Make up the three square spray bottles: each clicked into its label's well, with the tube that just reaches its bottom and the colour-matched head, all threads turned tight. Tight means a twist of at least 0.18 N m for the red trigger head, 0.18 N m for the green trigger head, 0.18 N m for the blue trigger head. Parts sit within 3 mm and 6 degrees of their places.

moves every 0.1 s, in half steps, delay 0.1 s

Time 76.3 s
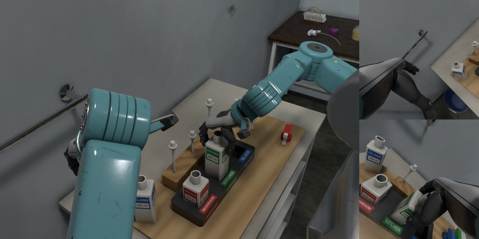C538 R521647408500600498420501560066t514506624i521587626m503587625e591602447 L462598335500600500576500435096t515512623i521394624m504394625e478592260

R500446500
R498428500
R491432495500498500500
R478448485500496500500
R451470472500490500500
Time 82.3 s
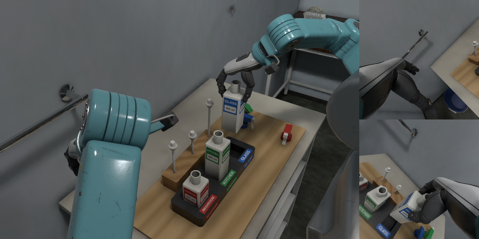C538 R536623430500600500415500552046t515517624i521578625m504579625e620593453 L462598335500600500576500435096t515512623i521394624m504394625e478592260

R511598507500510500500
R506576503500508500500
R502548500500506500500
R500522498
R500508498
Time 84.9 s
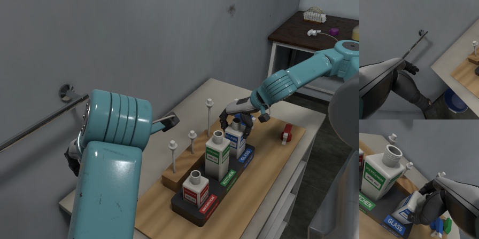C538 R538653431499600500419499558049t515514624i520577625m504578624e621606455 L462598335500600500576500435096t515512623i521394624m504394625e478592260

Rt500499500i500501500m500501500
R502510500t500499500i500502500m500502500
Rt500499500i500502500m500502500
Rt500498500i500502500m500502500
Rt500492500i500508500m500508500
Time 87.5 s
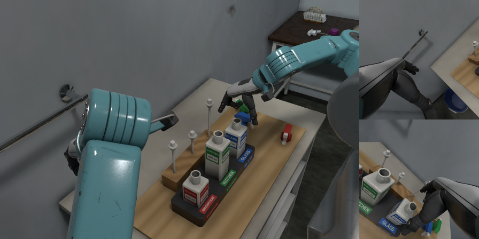C538 R538637431500600500419500558071t515489623i515604624m505544579e621598454 L462598335500600500576500435096t515512623i521394624m504394625e478592260

R500498500t500507501i500496501
R500488502t500513502i500490502
R496474503500498500500t500516501i500485501
R486454512500494500500t500514500i500487500
R473442525500490500500t500511500i500490500
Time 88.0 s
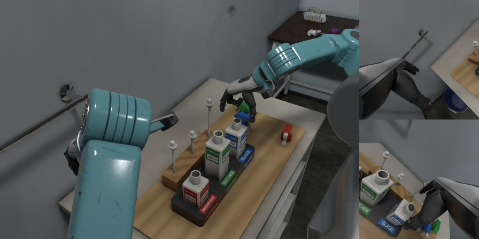C538 R537633432500600500418500557050t515503625i515592626m506544574e620596454 L462598335500600500576500435096t515512623i521394624m504394625e478592260

R450452542500486500500t500512500i500489500
R435474556500486500500t500515500i500488500
R432494560500486500500i500489500
R439508555502488502500t500509500i500488500e466504496
R457518539502490502500t501500500i500496500
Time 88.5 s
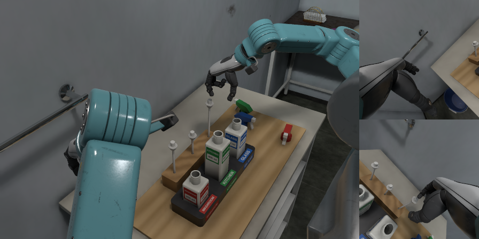C538 R523625444501600499412501547023t515521624i515575626m506544574e611595453 L461598335500600500576500435096t515512623i521394624m504394625e478592260

R477520521502494502500t501511498i501486497m500500498
R491514507t500502500i500497500m500500501
Rt500501500i500498500m500500501
Rt500510498i501490498m500500499
Rt500500501i500501500m499500500
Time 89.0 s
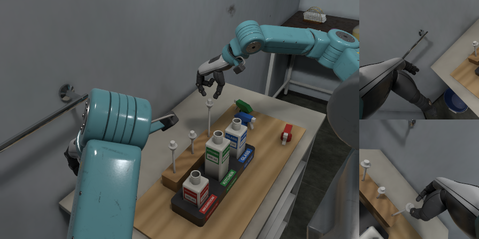C538 R518628448500600500410500544013t515527624i515566625m507543574e610597453 L462598335500600500576500435096t515512623i521394624m504394625e478592260

R500502502t500498501m500500501
R500512500
R500520500t500502500i500499501
R500522500t500506500
R500520500i500496500
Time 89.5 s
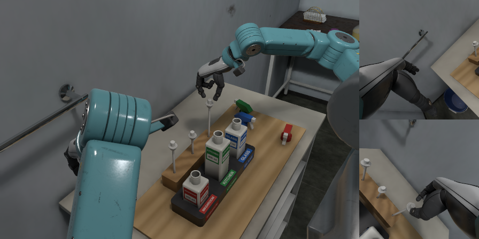C538 R518631448500600500410500544011t515529625i516565626m507544575e610598453 L462598335500600500576500435096t515512623i521394624m504394625e478592260

R500512498t500505500i500494500
Rt500505500
R500502500t499505500i500495500
Rt500502499i500497499
Rt500505498i501493498m500500498
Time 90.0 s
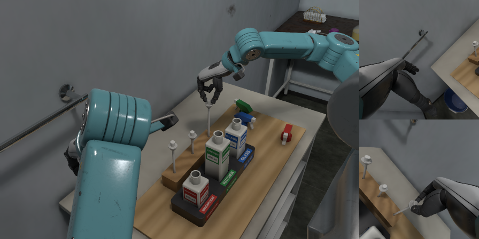C538 R518633448500600500410500544002t515535625i515560626m507544575e610599453 L462598335500600500576500435096t515512623i521394624m504394625e478592260

Rt501507497i501492497m500500497
R500500500t501508498i501492498m500500497
Rm500500497
R500498500t501508498m500500497
R500488500m500500497
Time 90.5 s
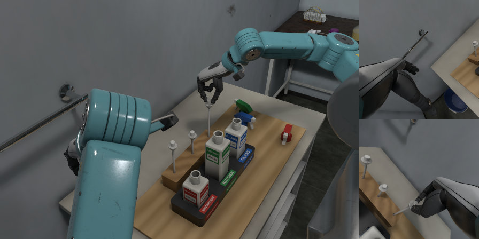C538 R518633448500600500410500544001t515535624i516559626m507544571e610599453 L462598335500600500576500435096t515512623i521394624m504394625e478592260

R500472500
R500454502m500500497
R500442500
R500436498m500500497
R501430494
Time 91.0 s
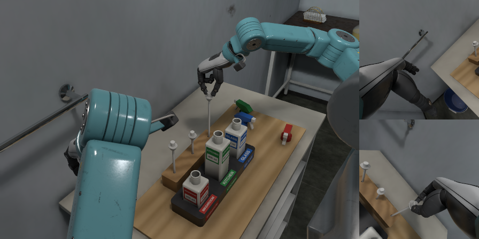C538 R518624448500600500410500544001t515535624i516559626m507544567e609595452 L462598335500600500576500435096t515512623i521394624m504394625e478592260

R500420480m500500497e488456486
R502412464e486446480
R505414446
R506420436
R505426428502500500500
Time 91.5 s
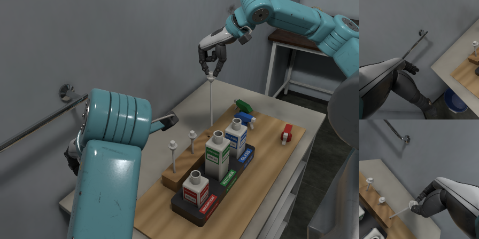C538 R519601439500600500410500544001t515535624i516559626m507544564e604582447 L462598335500600500576500435096t515512623i521394624m504394625e478592260

R506428422
R506434418
R506438418
R508450420500500500500
R507464426e486464468
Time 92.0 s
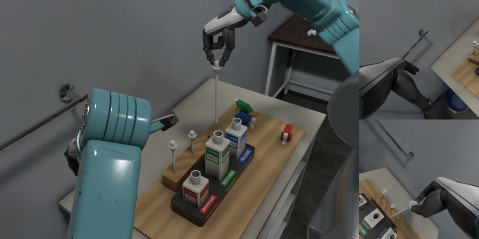C538 R520584420500600501410499544001t515535624i516559626m507544563e599572440 L462598335500600500576500435096t515512623i521394624m504394625e478592260

R504490448e493476479
R501508472
R501512490
hold
hold
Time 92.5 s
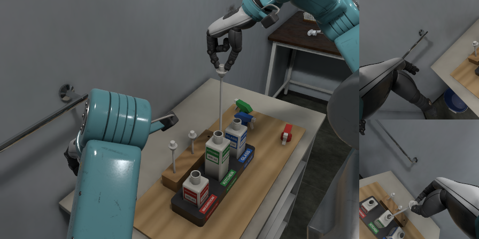C538 R522582409499600501410499544001t515535624i516559626m507544563e597567435 L462598335500600500576500435096t515512623i521394624m504394625e478592260

hold
R498508500503500504500
R498518498507500507500
R500530498505500505500
R500538500
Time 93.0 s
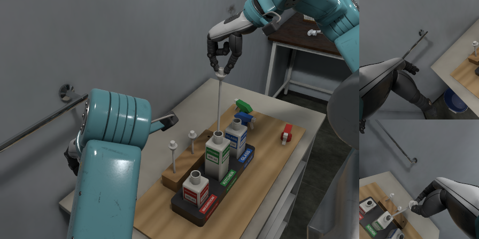C538 R521584408496600505410495544001t515535624i516559626m507544563e598567436 L462598335500600500576500435096t515512623i521394624m504394625e478592260

R500550500
R500560500
R500570500
R500576500
R500580500
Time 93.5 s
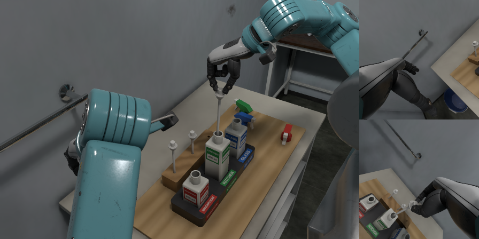C538 R521600408496600505410494544001t515535624i516559626m507544563e598574441 L462598335500600500576500435096t515512623i521394624m504394625e478592260

R500580500e504530517
R500580500
R500578500
R500570500
R500560500
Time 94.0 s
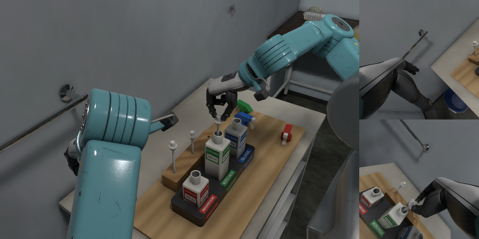C538 R521623408496600505410494544001t515535624i516559626m507544563e598585446 L462598335500600500576500435096t515512623i521394624m504394625e478592260

R500544498
R500532500t501506498i501494498m500501500
R500518500t500502499i500498499m500501500
R500508500t500499500i500501500m500499500
Rt500499500i500501500m500499500
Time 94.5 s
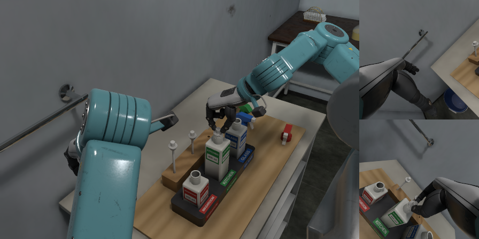C538 R521630408496600505410494544003t515534624i516560626m507545564e598589447 L462598335500600500576500435096t515512623i521394624m504394625e478592260

Rt500498500i500502500
Rt500498500i499502500
Rt500495500i499506500m500500502
Rt500494500i499507500
Ri500505500m499500506
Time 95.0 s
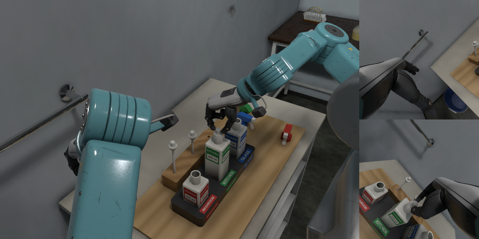C538 R521630408496600505410494544009t515530624i515564626m507544565e598589447 L462598335500600500576500435096t515512623i521394624m504394625e478592260

hold
hold
R500490500m500500502
R500478500m500500502
R493468507m500500502
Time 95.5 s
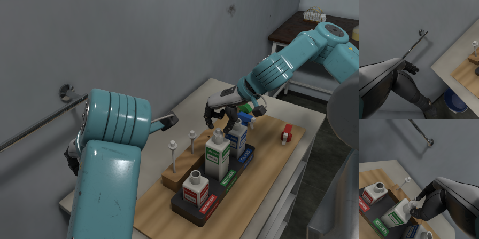C538 R521628408496600505410494544014t515527624i515568626m506543570e598588447 L462598335500600500576500435096t515512623i521394624m504394625e478592260

R481462520m500500502e505480495
R463476540m500500502
R442496559496500498500m500500502
R435526567m500500502
R440548563496500498500
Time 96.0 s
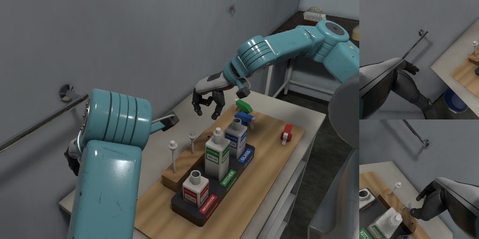C538 R512624418498600503410496544014t515526624i515568626m506543573e597587446 L462598335500600500576500435096t515512623i521394624m504394625e478592260

R456568547496500498500
R472580531e489540505
R486570514498500500500e497532506
R495548505e500522504
R500526502
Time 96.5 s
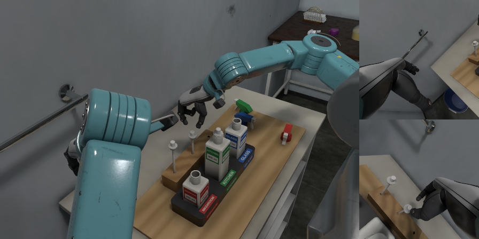C538 R503642427500600500410500544014t515526624i515568626m506543574e592598447 L461598335500600500576500435096t515512623i521394624m504394625e478592260

R500510500500500500500
hold
hold
R500510498
R502520496t500503500i500495499
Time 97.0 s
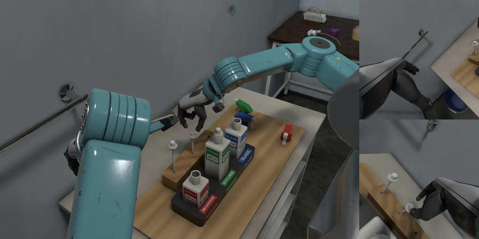C538 R503644427500600500410500544014t515526624i515568626m506543574e592599447 L462598335500600500576500435096t515512623i521394624m504394625e478592260

R502524496t500505500i500493500
R500520500t500505500i500494500
Rt500504500i500494500
R500504500t500504500i501493500
Rt500504500i501494500
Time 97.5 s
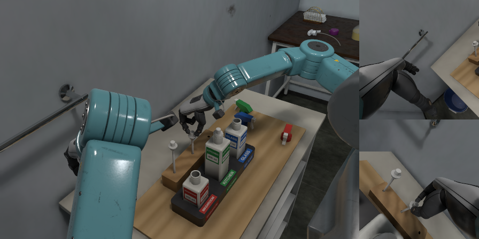C538 R503648427500600500410500544005t515532624i515560626m506543574e592601447 L462598335500600500576500435096t515512623i521394624m504394625e478592260

Rt500501499i500497499
Rt501505498i501495497m500500499
Rt501508498i501493497m500500497
Rt501508498
Rm500500497
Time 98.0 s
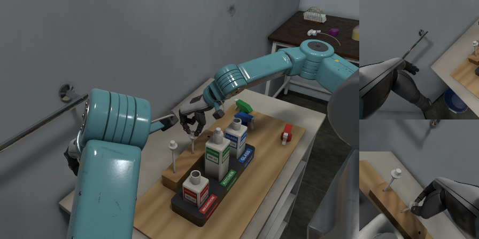C538 R503648427500600500410500544002t515533624i516557625m506543572e592601447 L462598335500600500576500435096t515512623i521394624m504394625e478592260

R500498500m500500497
R500486500m500500497
R500470500m500500497
R500454500
R500442500m500500497
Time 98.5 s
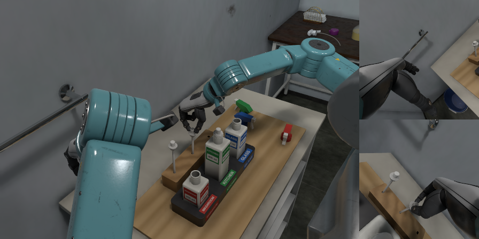C538 R503644427500600500410500544002t515533624i516558625m506544568e592600447 L462598335500600500576500435096t515512623i521394624m504394625e478592260

R500434498
R501430490e497458490
R500428466m500501498
R500428437
R500438417
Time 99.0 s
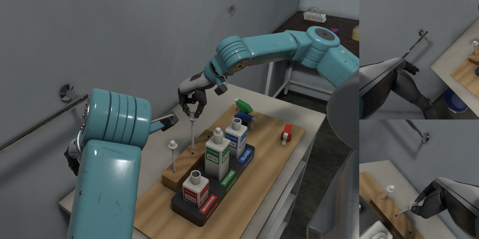C538 R504626422500600500410500544002t515534624i516558625m506544565e591591445 L462598335500600500576500435096t515512623i521394624m504394625e478592260

R501450407500500498500
R502458403
R500460401e464458453
R500464405e464460449
R501472413e467470454
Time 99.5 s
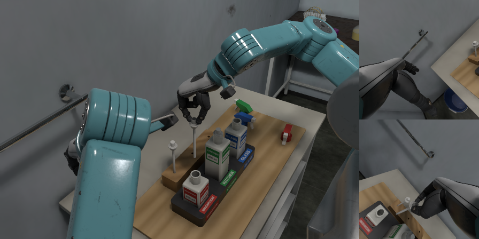C538 R504613397500600500410500544003t515534624i516558625m506545564e582580434 L462598335500600500576500435096t515512623i521394624m504394625e478592260

R502492438e478484469
R500504464
R500508486
hold
hold
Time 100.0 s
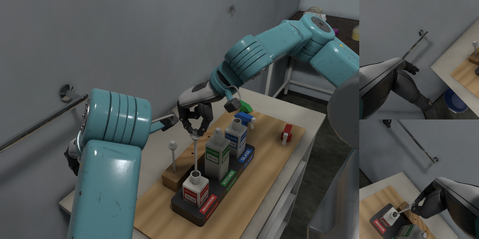C538 R504611385501600500410500544003t515534624i516558625m506545564e576576427 L462598335500600500576500435096t515512623i521394624m504394625e478592260

hold
R500510498
R500522498
R500534498
R500542500
R500554500
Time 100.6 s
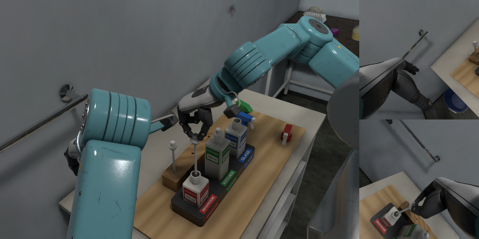C538 R504616385501600500410501544003t515534624i516558625m506545564e576578427 L462598335500600500576500435096t515512623i521394624m504394625e478592260

R500566500
R500574500
R500580500e491536509
R500574500e491530505
R500562500e493528505
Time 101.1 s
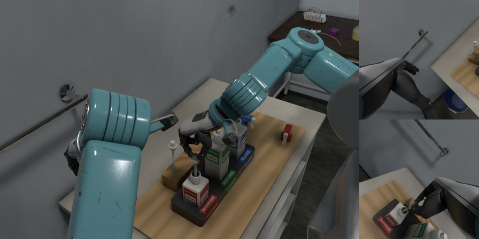C538 R504633385501600500410500544003t515534624i516558625m506545564e574586430 L462598335500600500576500435096t515512623i521394624m504394625e478592260

R500546500e497520506
R500534500t500505499i501495499
R500520500t500502500i500498500
Rt500499500i500501500
R500502500t500499500
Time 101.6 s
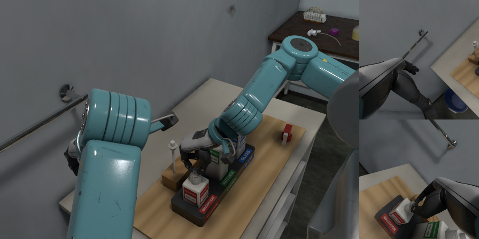C538 R504645385501600500410500544003t515533624i516558626m506545564e572591431 L461598335500600500576500435096t515512623i521394624m504394625e478592260

Rt500498499i500502499
Rt500498500i499502500
Rt500494500i499507500m500500502
Ri499507500m500498504
Rt500497500m500498505
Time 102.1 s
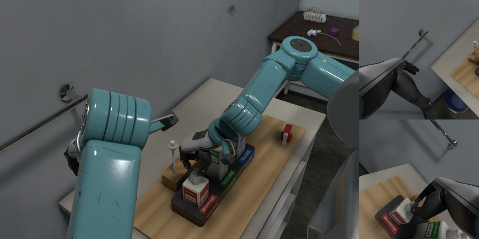C538 R504645385501600500410500544009t515530624i515562626m506545564e572591431 L462598335500600500576500435096t515512623i521394624m504394625e478592260

Rm500500502
R500492500i500501500m500500502
R500478500m500500502
R495458507
R487440521m500500502
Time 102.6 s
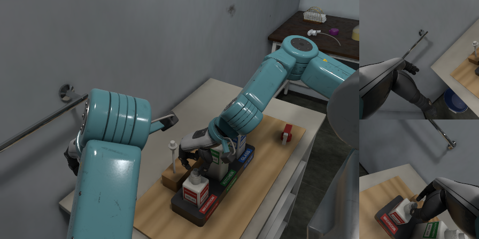C538 R504642385501600500410501544014t515527624i515567625m507543570e573589431 L462598335500600500576500435096t515512623i521394624m504394625e478592260

R470444545m500500502
R455462569m500500502
R445484582m500500502
R445502582500500502500m500500502e503514508
R458514565e501514506
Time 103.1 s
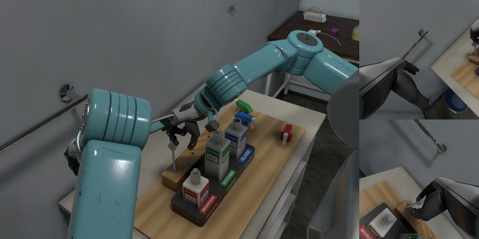C538 R495632398501600500410501544014t515527624i515568625m507543572e575589433 L462598335500600500576500435096t515512623i521394624m504394625e478592260

R475518539m499501501
R490518519
hold
hold
hold
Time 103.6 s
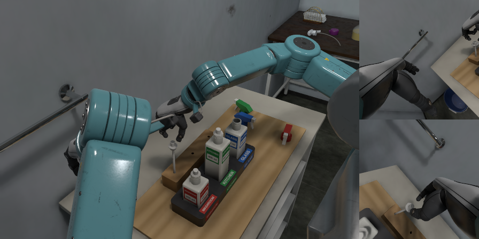C538 R489636408500600500410500544014t515527624i515568625m506543574e575592434 L462598335500600500576500435096t515512623i521394624m504394625e478592260

hold
hold
R498510498
R498520498t500502500i500497500
R500524498t500504500i500495500
R500520500t500504500i500495500
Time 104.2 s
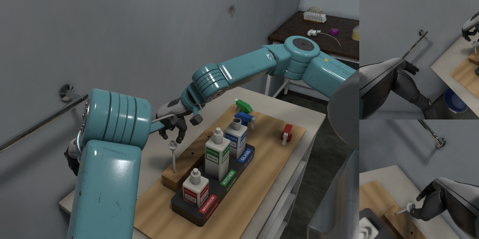C538 R488638407500600500410500544012t515528624i515566625m506543574e575593434 L462598335500600500576500435096t515512623i521394624m504394625e478592260

R500512500t500504500i500495500
Rt500504500i500495500
Rt500504500i501494500
Rt500504500i501494500
Rt500501500i500498500
